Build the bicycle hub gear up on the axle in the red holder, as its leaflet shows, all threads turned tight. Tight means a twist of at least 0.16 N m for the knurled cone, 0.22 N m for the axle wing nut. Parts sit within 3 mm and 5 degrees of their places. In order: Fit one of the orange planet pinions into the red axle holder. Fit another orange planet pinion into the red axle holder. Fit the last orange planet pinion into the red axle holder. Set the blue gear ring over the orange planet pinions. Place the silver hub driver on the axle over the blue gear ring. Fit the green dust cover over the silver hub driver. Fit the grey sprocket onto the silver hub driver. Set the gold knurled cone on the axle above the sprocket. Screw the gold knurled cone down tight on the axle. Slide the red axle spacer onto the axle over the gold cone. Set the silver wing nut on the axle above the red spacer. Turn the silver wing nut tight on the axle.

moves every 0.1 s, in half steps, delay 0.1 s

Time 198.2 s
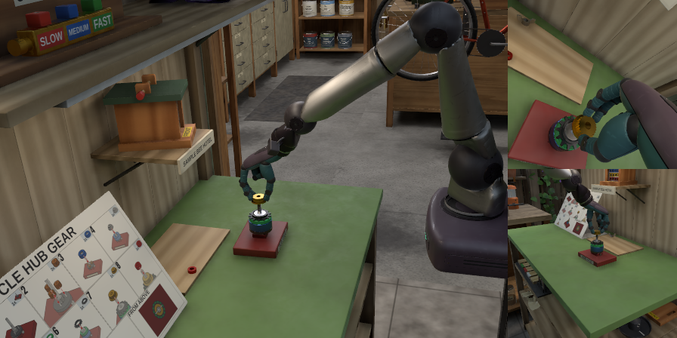C523 R489656570500600501409500542024t515527624i524565625m506566626r490543556l478542551e582552533

R504530501
R502524501
R504518501500504500500
R502512501500524500500
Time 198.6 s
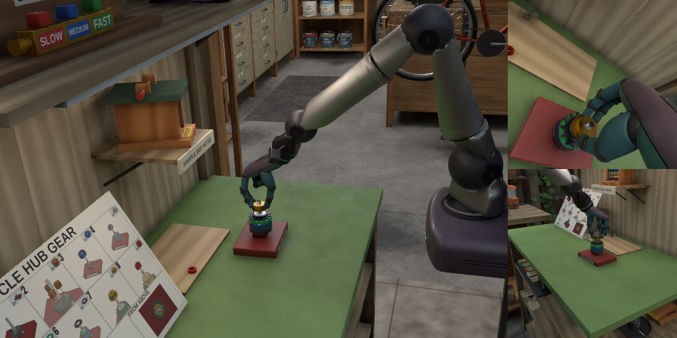C523 R489661570500600500409500542024t515527624i524565625m506566626r490543556l478542551e579553535

R503506499500548500500e477532402
R503502499500570500500
R503500497501586498500
R503498497502584501500
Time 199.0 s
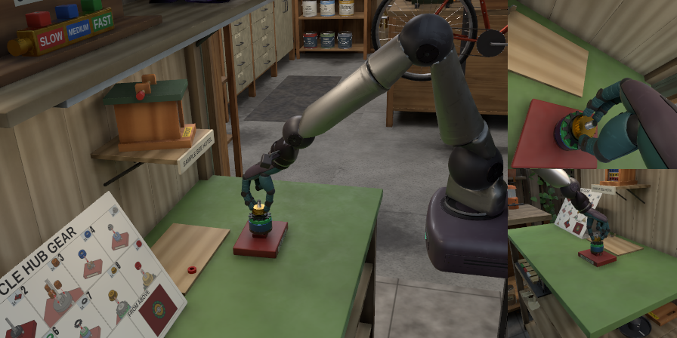C523 R489663570500600499420500560024t514527624i524564625m506566626r490543556l478542551e575557523

R501496496502560501500
Rt504520494m500487495r499501500
hold
hold
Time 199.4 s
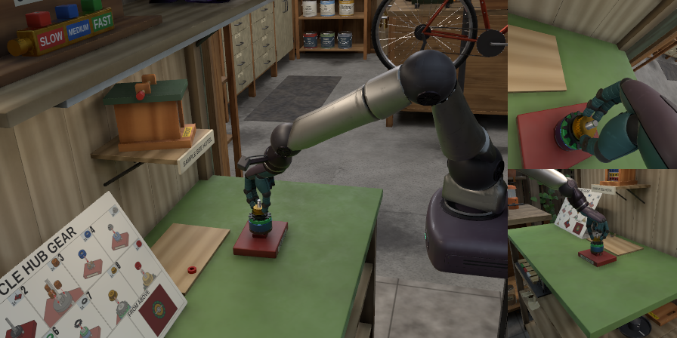C523 R490663570499600501447499584024t513527624i524564625m506567626r490543556l478542551e571569504

Rt506520494i498490497
Rt505517495i498492497m499488495
Rt502507498i499497499m500495498
R500498500t499499500i500501500m500501500
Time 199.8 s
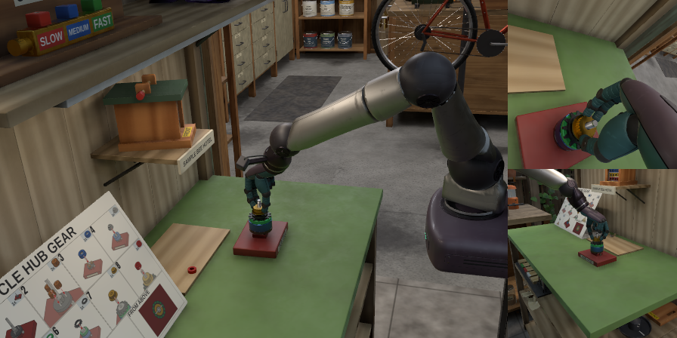C523 R490663570500600501449499586024t514527624i524565625m506566626r490543556l478542551e571569503

Rt499497500i501502500m501503500
Rt500495500i500504500m500505500
Rt501489500i500512500m500511500r500498503l500499503
Rt501492500i500510500m500508500r500499503
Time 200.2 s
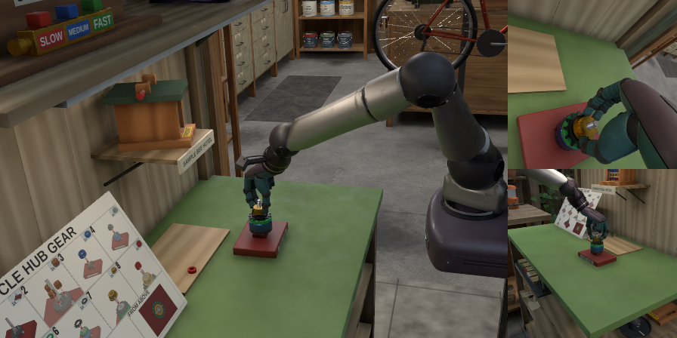C523 R489662569500600500448499586028t513524624i524567625m507568626r490543556l478542551e571569503

Rt501495500r500498506l501498506
Rt501499500i500501500l501499504
Rt501500500r500500504l500500503
Rm500500499r500500502l500500502
